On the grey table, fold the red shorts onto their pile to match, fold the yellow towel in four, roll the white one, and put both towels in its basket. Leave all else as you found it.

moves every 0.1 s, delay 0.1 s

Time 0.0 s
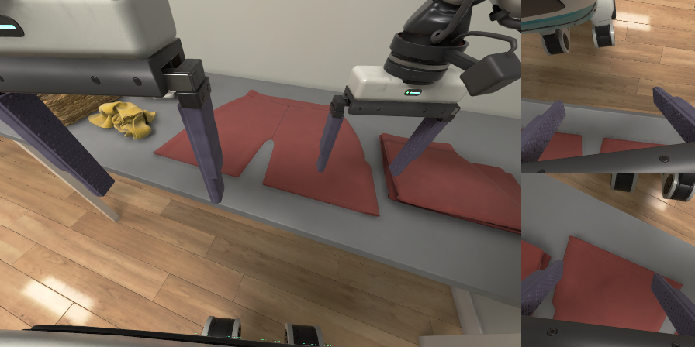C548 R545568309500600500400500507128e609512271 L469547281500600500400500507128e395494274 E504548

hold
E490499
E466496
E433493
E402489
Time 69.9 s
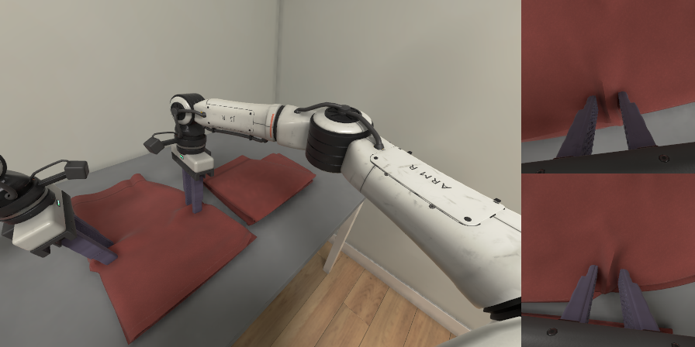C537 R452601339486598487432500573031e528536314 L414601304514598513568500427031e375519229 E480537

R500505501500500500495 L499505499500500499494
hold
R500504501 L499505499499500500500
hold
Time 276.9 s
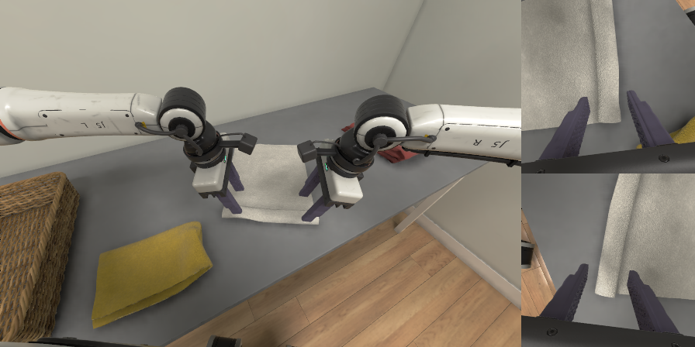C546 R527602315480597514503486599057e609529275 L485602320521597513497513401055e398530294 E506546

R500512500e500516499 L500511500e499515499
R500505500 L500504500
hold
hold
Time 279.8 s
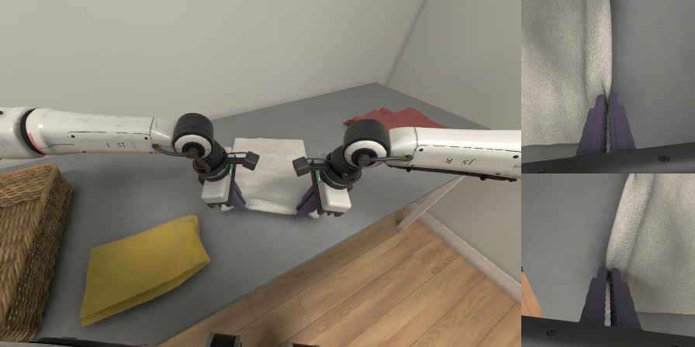C545 R526612318479597515503485599007e607534277 L486613323521597514497515401005e399535295 E506546

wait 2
L500502500500500500509
R501502499499500500500 L500500499499500500500
R501500497497500500500 L499498496497500500500
R501497494495500500500 L499496493494500500500
R501495491493500499509 L499493491492500500500
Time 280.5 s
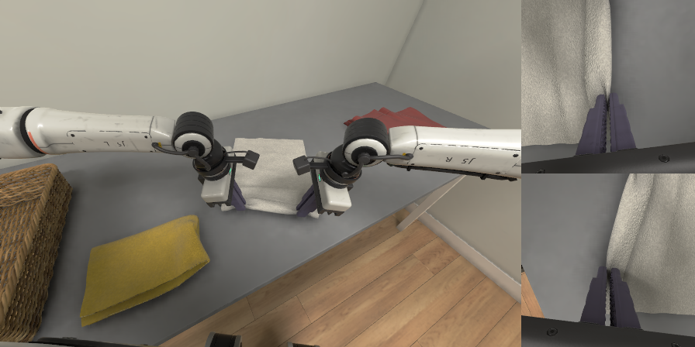C546 R526612317479597513503487599006e607534276 L486612322521597513497514401006e399535295 E506546

R501493489490500499500 L499491490490500501500
R501492488487500500490 L500491489487500501500
R501494492486500500500 L500493491485500501500
R500497497485500500500 L499497496485500501500
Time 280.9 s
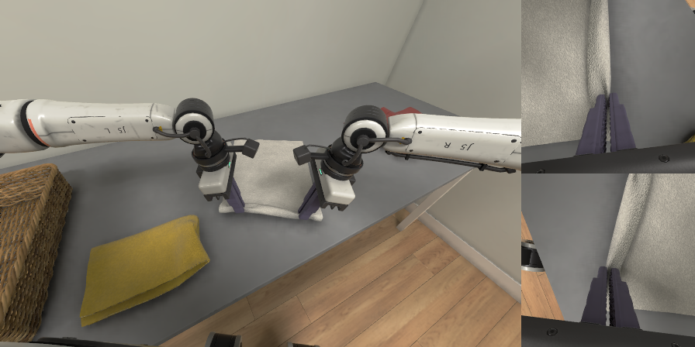C546 R527609313479598499503502600005e606533277 L485609318521598498497498400006e401535296 E506546

R500500502485500500509 L499500501485500500500
R500501506485500500500 L500501504485500500500
R500501508485500500500 L501501506485500501500
R500501507489500500500 L500501506489500501500
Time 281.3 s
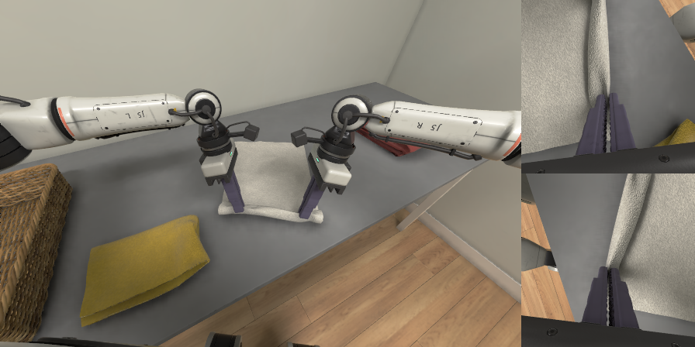C546 R527608313479595476503525597006e599536282 L485608318520595475497475403006e406537299 E506546

R501501504
R501500501 L500500500
hold
hold
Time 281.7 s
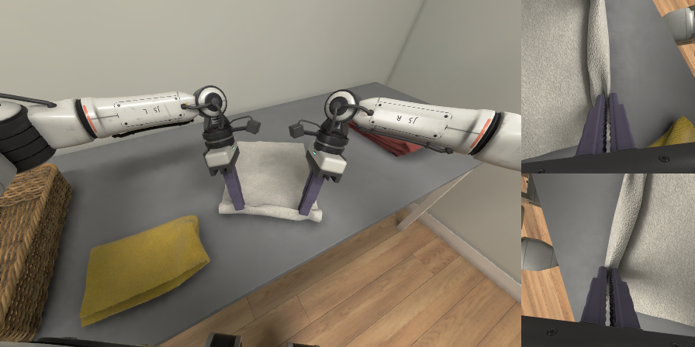C546 R527608315479592467503534594006e594538285 L485608319520592465498465406006e410539300 E506546

R500500502497500500497 L500500501498500500507
R500500503495500500500 L500500502495500500490
R499500505492500500500 L500501504492500500500
R499500507490500500500 L500501505490500500500
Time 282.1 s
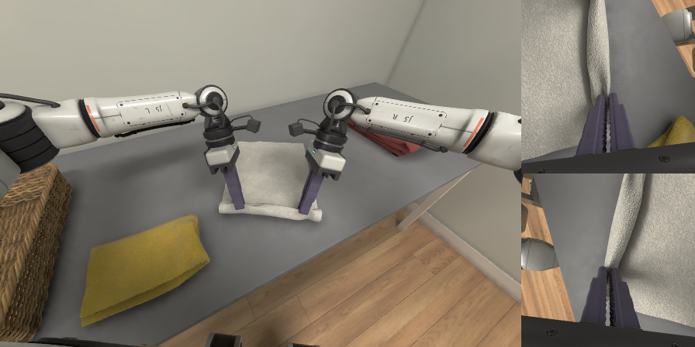C546 R527608316479591463503538593006e592539286 L485608320520590462498462408006e412540301 E506546

R500501508489500500500 L500502506489500501500
R500502509488500501500 L501502507488500501500
R500503509488500501500 L501503506488500501500
R500504509489500500500 L500504505489500500500
